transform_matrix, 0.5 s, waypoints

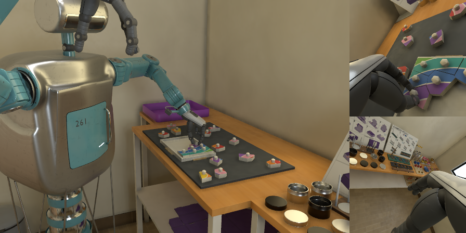R 467 -322 474, 0 0 -100, 100 0 0, 96, tips 15 -12 123, 21 106 124, 4 106 125. L 385 391 48, 2 0 -100, -98 -18 -2, 5, tips 15 -32 124, 16 -59 126, 7 -45 62. Base. Camera 810 -779 496, -40 88 -26, 91 41 0
right matrix: -0.001 1.000 0.000 0.467 1.000 0.001 0.001 -0.322 0.001 0.000 -1.000 0.474; gripper: 0.096; thumb: 0.015 -0.012 0.123; index: 0.021 0.106 0.124; middle: 0.004 0.106 0.125
left matrix: 0.183 -0.983 0.016 0.385 -0.983 -0.183 0.002 0.391 0.001 -0.016 -1.000 0.048; gripper: 0.005; thumb: 0.015 -0.032 0.124; index: 0.016 -0.059 0.126; middle: 0.007 -0.045 0.062
base: 0.000 0.000 0.000

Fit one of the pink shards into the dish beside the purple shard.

left matrix: 0.231 -0.973 0.017 0.395 -0.973 -0.231 0.002 0.389 0.002 -0.017 -1.000 0.066; gripper: 0.018; thumb: 0.015 -0.024 0.124; index: 0.015 -0.069 0.126; middle: 0.007 -0.044 0.069
